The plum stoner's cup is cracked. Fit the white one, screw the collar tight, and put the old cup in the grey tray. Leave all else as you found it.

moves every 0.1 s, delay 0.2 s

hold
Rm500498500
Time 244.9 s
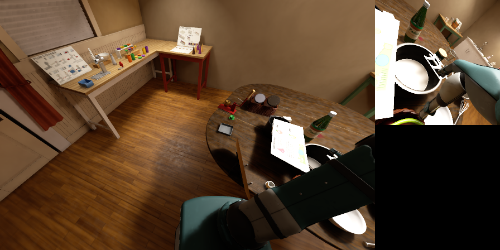C547 R691656311500600499594500533096t515488623i521606624m504606625e597552275

Ri498500500m500481499
Ri496500500m500456485
Ri495500500m501444462
Rm502458456
Ri498500500m502481468
hold
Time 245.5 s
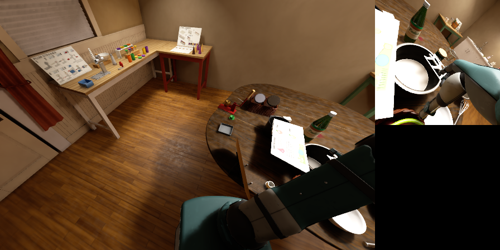C547 R691656311500600499594500533076t515488623i517605624m505553601e597552275

Rm501498493
Rt500501500i499499500m500500495
R495497501t500511501i499489501
R486493502500499500500t500514501
R474486503500498500500t500515501i500485501
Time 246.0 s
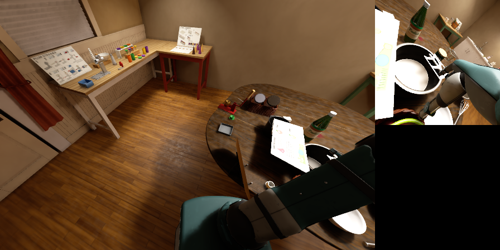C547 R691656311500600499594500533070t515489623i515604624m506543575e597552275

R463480504500497500500t500513500i500487500
R455479505500496500500t500502500i500497500
R450481504500495501500t500514500i501487500m500500498
R448486502499495501500t500505500i500496500m500499500
R447491500499494500500t500504500m500500501
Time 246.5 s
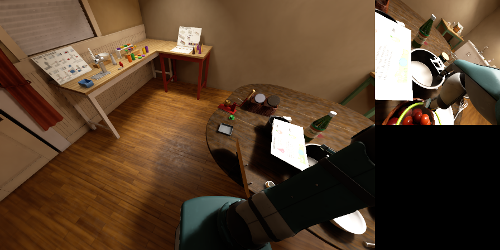C547 R673647313501600500592499538044t515506624i515587625m506544574e584543273

R446497499498492500500t500507499i500492499m500500501
R446502498497491500500t499500500i500501500
R448511497497491500500t500499500i500502500
R452521496498492500500
R460533497498493500500
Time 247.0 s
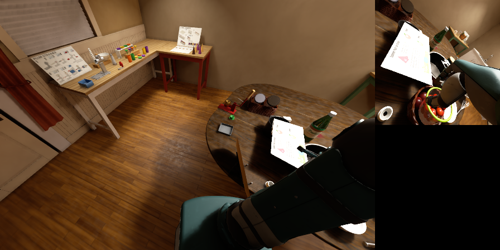C547 R645645311503600497586499550030t515515624i515578625m506543574e564534266

R470543498499495500500
R480549499499497500500
R489552499
R493552499500499500500
R495551499
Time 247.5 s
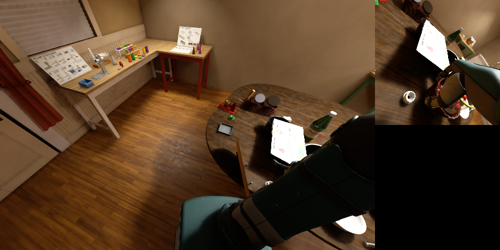C547 R629666309504600494581500558035t515513624i515581625m506543574e566535269

R496542499
R498531499
R499517499
R499507499
R499501500
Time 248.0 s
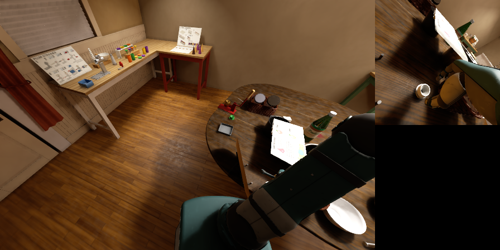C547 R627687309504600494581500559035t515513624i515581625m506543574e588548283

hold
hold
R502505501
R506513502
R508521503
R507526503t500501500i500499500
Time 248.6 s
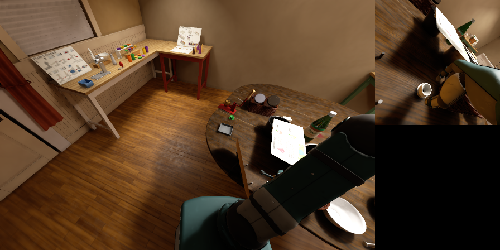C547 R627689309504600495581500559035t515513624i515581625m506543574e591550284

R504524502t500512500i500488500
R502519501
R501513500t500501500i500498500
Rt500505499i500496499m500500499
R500502500t501511498i502489498m500500497
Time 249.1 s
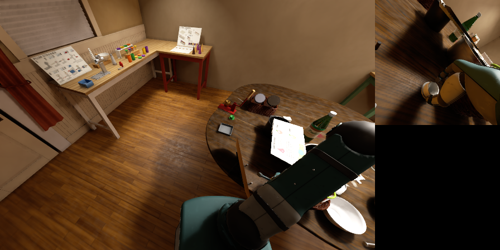C547 R630701310504600494581500559022t515520625i515573625m506543574e600561290

Rt501517497i502484497
Rm500500497
Rt501516497i501485497m500500497
Rm500500497
R500494500m500500497
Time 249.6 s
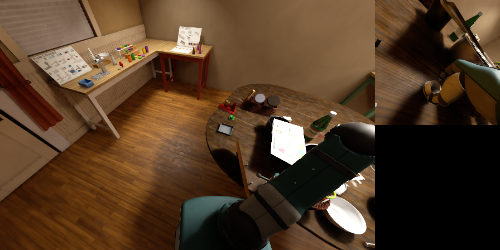C547 R630703310504600494581500559020t515522624i516571625m506543571e601562290

R500484500m500500497
R500470499
R500457499m500500497
R500449500
R500446500
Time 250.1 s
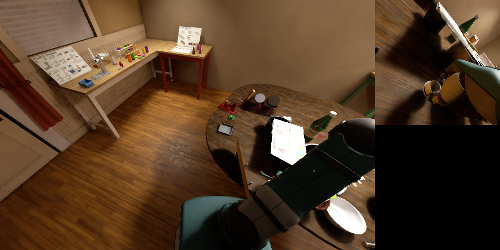C547 R630694310505600494581500559020t515523624i515571625m506544566e596556287

R500445500m500501498
R500445500
R501446501501501500500
R504447502502501498500
R510448506504501495500
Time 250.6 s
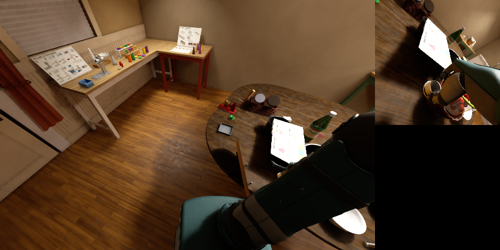C547 R630664310505600495581499559020t515523624i515571625m506544563e570537272

R516451510506501491500
R521459513509501488500
R524466515510502486500
R525471515511502486500
R525474515512502485500
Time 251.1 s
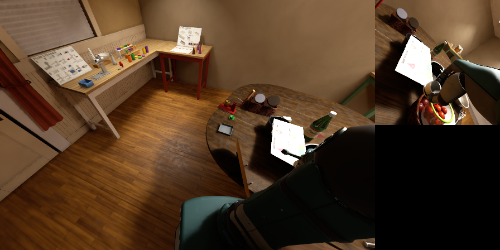C547 R638639315520598506581480556020t515523624i515572625m506545563e552532261

R525475515512502485500
R525476516511501485500
R524476516511501486500
R523477515511501486500
R520480512510501488500
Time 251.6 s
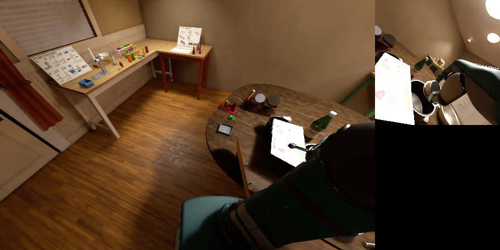C547 R651626323543587523574452547020t515523624i515571625m506545563e554532262

R515486509508501491500
R509492505504500494500
R503497502
hold
R500500500501500500500
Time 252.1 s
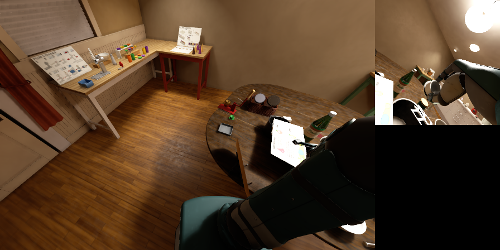C547 R661616330559573534563432537020t515523624i515571625m506545563e560534266

hold
hold
B500500503
B500500511
B500500523
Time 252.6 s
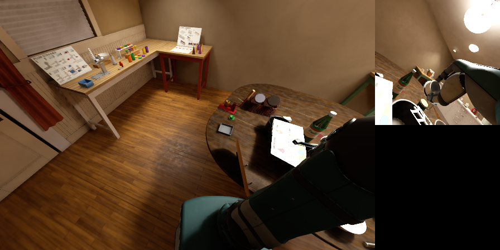C547 R661616330559573535563432537020t515523624i515571625m506545563e561534266

R499500500 B500500534
B500500544
R499500501 B500500554
B500500562
B500500568
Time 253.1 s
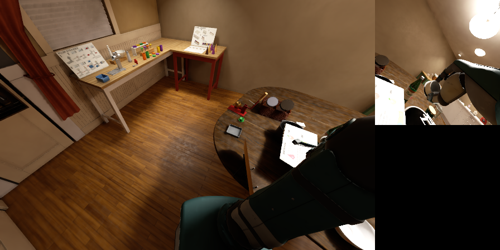C547 R661616330559573535563432537020t515523624i515571625m506545563e561534266

B500500573
B500500577
B500500579
B500500579
B500500577
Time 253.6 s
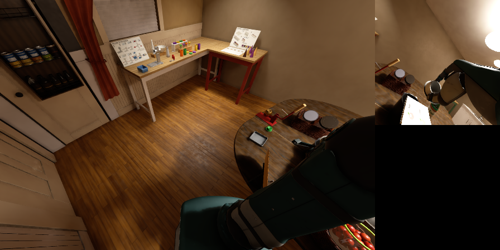C547 R661616330559573535563432537020t515523624i515571625m506545563e562534266

B500500573
B500500569
B500500563
B500500556
B500500546
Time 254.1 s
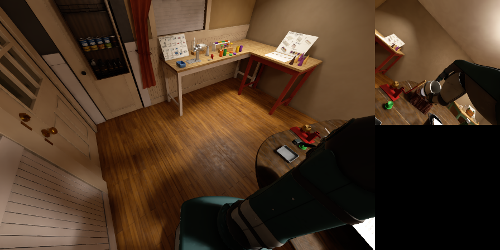C547 R661616330559573535563432537020t515523624i515571625m506545563e561534266

B500500536
R500500500 B500500525
B500500514
R501500499 B501500504
B505500498
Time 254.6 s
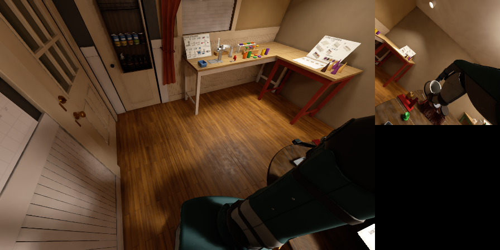C547 R661616330559573535563432537020t515523624i515571625m506545563e561534266

B510500495
B517500493
B523500490
R500500501t500515496i502484496 B528500488
B533500486
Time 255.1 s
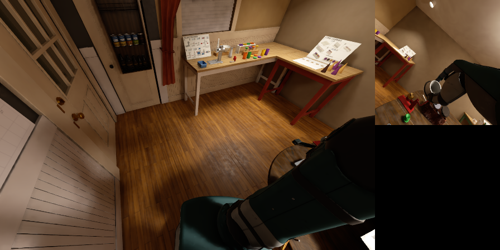C547 R661616330559573535563432537020t515523624i515571625m506545563e561534266

B539499484
B544499482
B549499482
B553499481
B557499478
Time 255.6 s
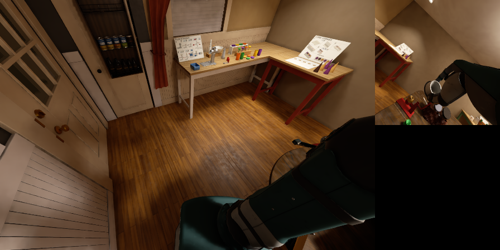C547 R661616330559573535563432537020t515522624i515571625m506545563e561534264

B560499477
B564498475
B567498473
B569498474
R501500499 B571498474
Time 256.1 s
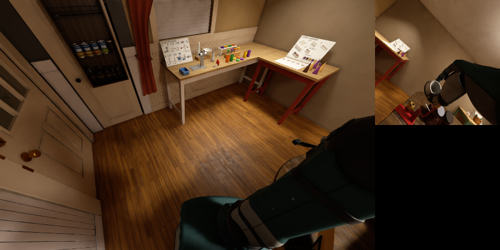C547 R661616330559573535563432537020t515522624i515571625m506545563e561534263

B573498473
B574498472
B575498471
B574498472
B574498472
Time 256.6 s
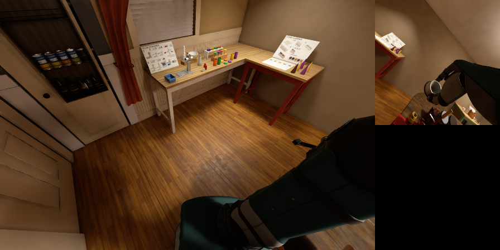C547 R661616329559573535563432537020t515522624i515571625m506545563e561534262

B572498472
B571498472
B569498474
B568498475
R500500500 B565498476
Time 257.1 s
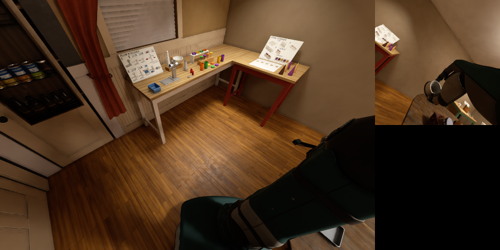C547 R661616329559573535563432537020t515522624i515571625m506545563e561534263

B561499477
B558499478
B554499478
B550499480
B544499483
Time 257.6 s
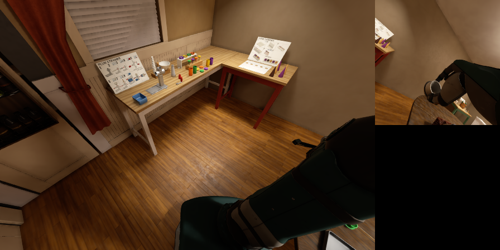C547 R661616330559573535563432537020t515522624i515571625m506545563e561534264

B540499485
B535499487
R499500500 B530499490
B524500492
R500499499 B518500494
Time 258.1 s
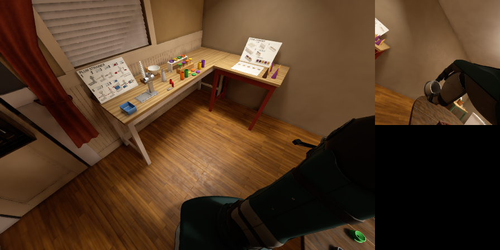C547 R661616329559573535563432537020t515522624i515571625m506545563e561534264

B511500495
B505500496
B502500495
B500500487
B500500476
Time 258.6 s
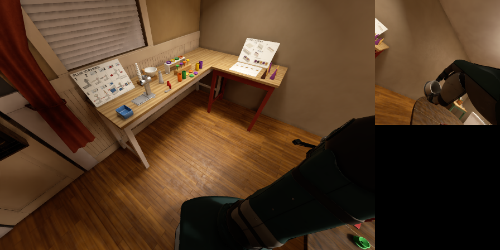C547 R661616330559573535563432537020t515522624i515571625m506545563e561534266

B500500465
R501500499 B500500456
B500500447
B500500439
R500500500500500500500 B500500432
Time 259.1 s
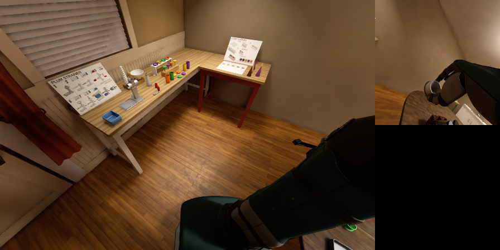C547 R661616329559573535563432537020t515522624i515571625m506545563e560534267

B500500427
R500500499 B500500423
B499500421
B499499421
Rt502515497 B500499422
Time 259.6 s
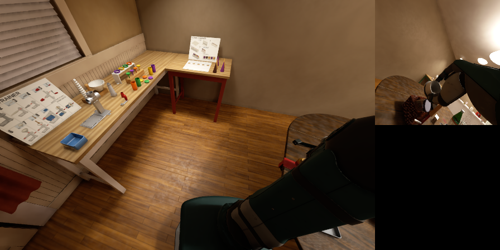C547 R661616329559573535563432537020t515522624i515571625m506545563e560534267

B500499423
B500499429
B500499434
B500499442
B500499450
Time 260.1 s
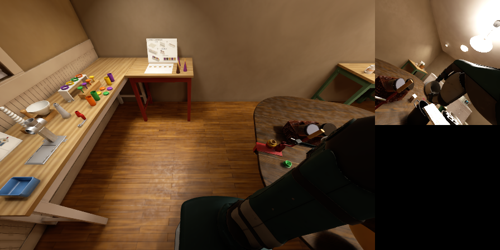C547 R661616329559573535563432537020t515522624i515571625m506545563e560534267

R500500500 B500499459
B499499469
B499499481
R500500500 B500499492
R499500501
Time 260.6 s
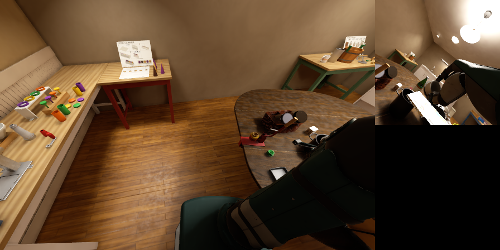C547 R661616329559573535563432537020t515522624i515571625m506545563e561534266

hold
hold
hold
hold
R503508504498500502500 B500500500
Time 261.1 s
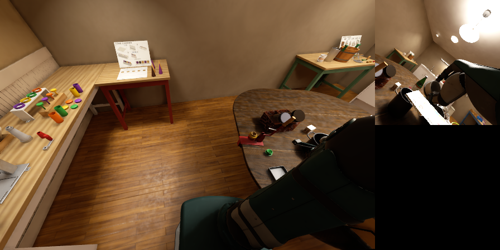C547 R661616330559573535563432537020t515522624i515571625m506545563e561534266

R507518508496499505500
R512531514493498509500
R515540518490498512500
R516544520489497513500
R517545520489497513500
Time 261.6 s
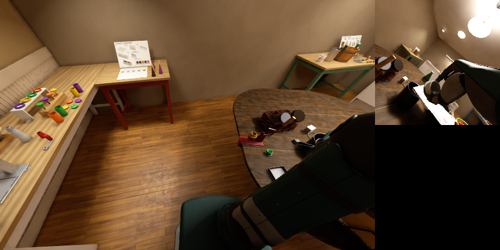C547 R665626334551581530569441543020t515522624i515571625m506545563e567536270

R517546520489497513500
R517546521489497513500
R517546521489497513500
R517547521489497513500
R515546519490497512500
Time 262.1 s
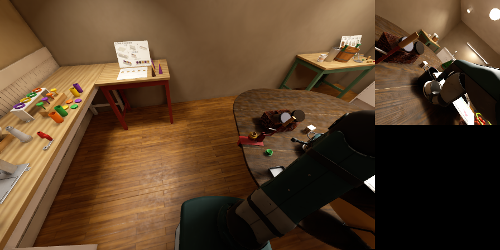C547 R673652344527595513577470557020t515522624i515571625m506545563e585546283

R514546517491497510500
R511546514493498508500
R509546511495498506500
R505545507497499504500
R502544504498499502500t500515497
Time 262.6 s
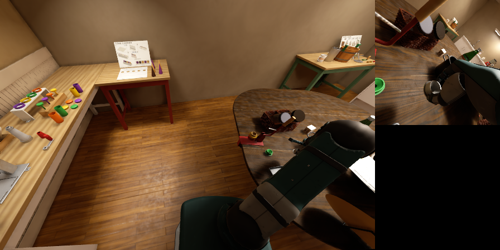C547 R680678352507600497577496563020t515522624i515571625m506545563e601565295

R501542501
R501538500
R500528500
R499517500t501512498i502489498
R499509500t500504499i500496499
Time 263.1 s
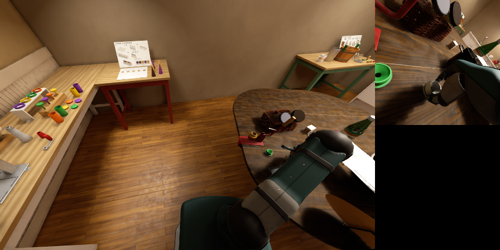C547 R681700354504600494577501564020t515522624i515571625m506545563e609582301

Rt500499500i500501500
Rt500497500i500503500
Rt500495500i500505500
Rt500491500i500510500m500499505
Ri500507500m500500506
Rt500496500m500500506
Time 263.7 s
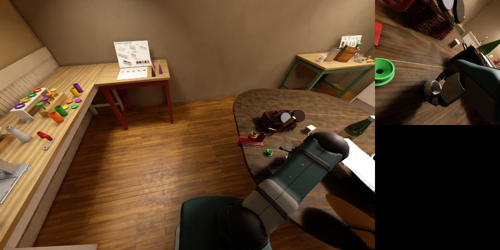C547 R681703354505600494577500564024t515520624i515573625m506545563e610585302

Rm500500506
R500498500m500499505
R500488500
R499477501501501500500m500500502
R494464504502502501500
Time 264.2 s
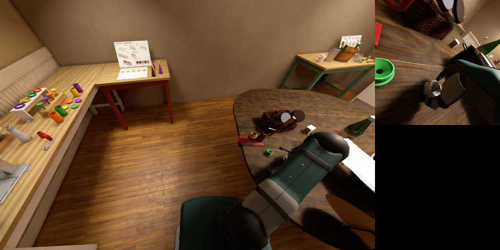C547 R681703354505600494577500564035t515512624i515581625m506544572e610585302

R486457508504503502500t500493500i500507500
R474461515507505503500t500492500i500508500
R464470522510507504500
R459476526512508505500
R456480527513508506500
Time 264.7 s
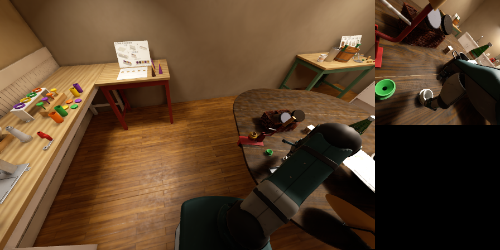C547 R677687357503600499579498561039t514509624i515585625m506544574e603571300

R455484528513508507500
R454489529513507508500
R453495530513507508500
R453500530514507509500
R454503529513506509500
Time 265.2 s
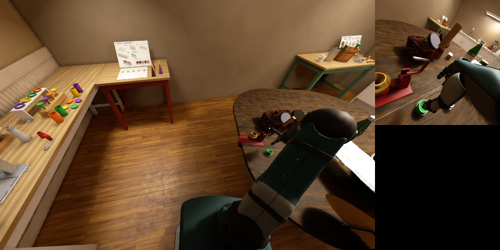C547 R651675373493597525588494547047t515504624i515589625m506544574e590560302

R457505527512505509500
R466506522510504507500
R476505515507503505500
R487502508503501503500
hold
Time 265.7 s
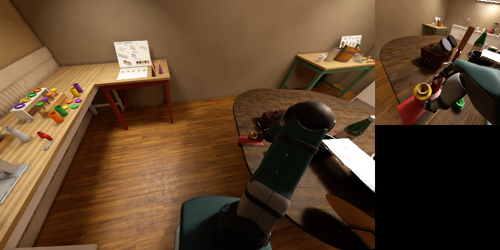C547 R629676388483587547593498536047t515504624i515589625m506544574e583560309

hold
R500500501
R501502503498498499500
R502504505496496498500
R504507507494494497500
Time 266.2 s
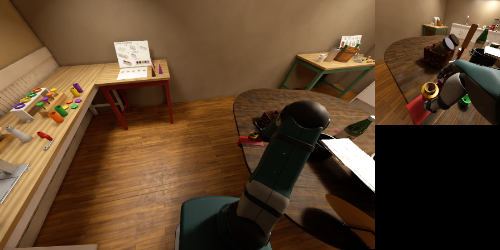C547 R626677390482585549594500535047t515504624i515589625m506544574e581561310

R505509510492492496500
R505512511490490495500
R506514511490489495500
R504516509492491496500
R503517506494492496500
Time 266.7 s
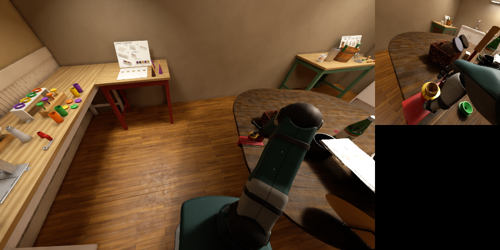C547 R628682394482592534587500549047t515504624i515589625m506544574e583565313

R501515503495494497500
R501511501497495498500t500506500i500493500
R500506500t500512500i500487500
R500503500t500512500i500488500
R500502500500500500500t500504500i500499500
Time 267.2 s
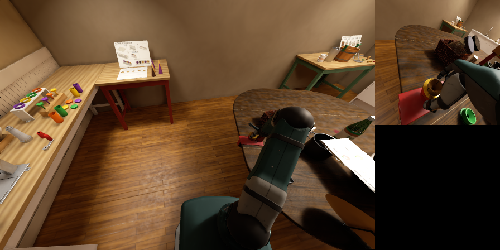C547 R629690396484596522581500559042t515507624i515585625m506544574e585572317

Rt501508499i501490499m500500499
Rt501519498i502479497m500500497
Rt502527495i503470494
Rm500500497
Rt501530494i504469493m500500497
R500501500499499499500m500500497
R499500501496494497500m500500497
R499500502493489494500i503470493m500500497
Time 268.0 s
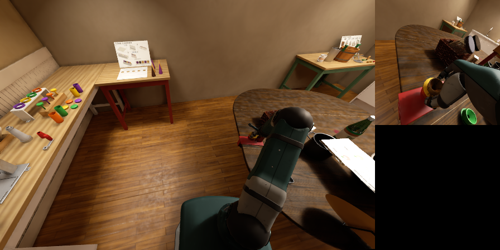C547 R629690396484596522581500559034t516513624i514580625m506544570e585573318

R498500502492486493500
R498500502492486492500m500500497
R498501502493485492500
R498500502493485492500
R497500502494485491500t497530493m500501498
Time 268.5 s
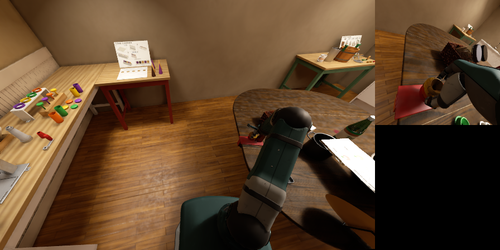C547 R629690396489599511570500572034t516513624i515580625m506544566e585573318

R496501502494484491500
R496501502495484490500
R497501501496486491500t497522496i503477496
R499501499498494496500t501508500i501492500
R500502497500503502500t503499500i500501500m500500501
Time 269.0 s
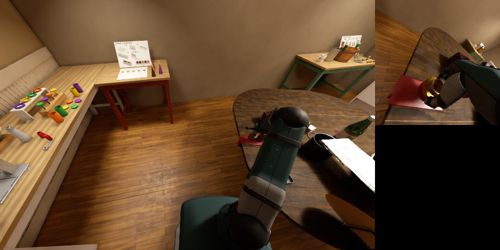C547 R629690397507600497545500589034t516513624i514580625m506545563e584573319

R496503495502507505500t503497500i500503500
R490503494503507506500t502494500i499504500
R484502493503507506500t499490500i500506500m500499505
R482501493503506505500t498493500i501502500m500500506
R483501491501504504500i503497501m500500506
